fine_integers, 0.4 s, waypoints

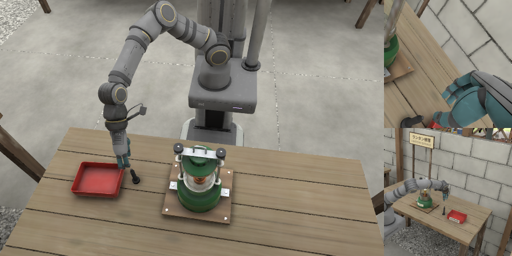R 540 -235 166, 0 0 -100, 98 18 0, 25, tips 13 20 104, 18 59 105, 3 58 105. Base. Camera 907 44 868, -59 -11 -80, -15 99 -2
53972,-23450,16601,-20144,-24073,-38,2544,1268,2034,10430,1775,5851,10503,317,5824,10504,0,0,0

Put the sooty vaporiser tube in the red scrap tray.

53672,-24088,6311,-19727,-24442,19,2570,1233,1955,10396,1760,5844,10513,318,5880,10510,0,0,0
